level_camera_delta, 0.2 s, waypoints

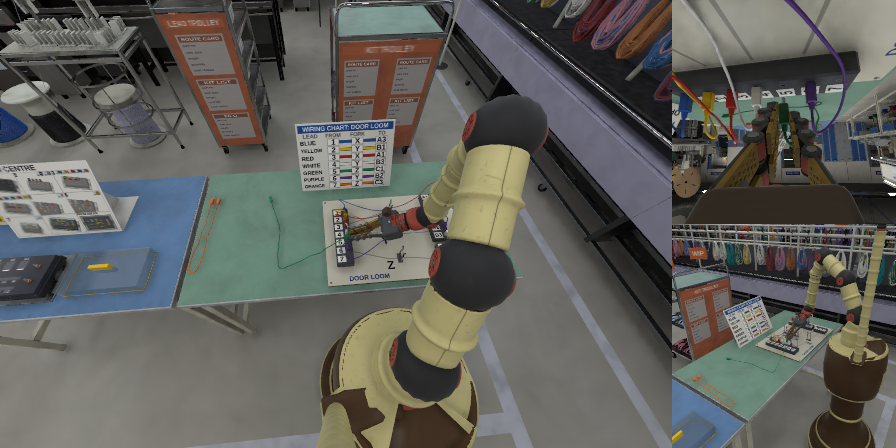R 69 797 458, -84 54 5, -5 0 -100, 12. Base. Head -13 57. Camera 895, 0 84 54, 100 0 0

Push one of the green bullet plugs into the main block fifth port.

R500505500500500499488
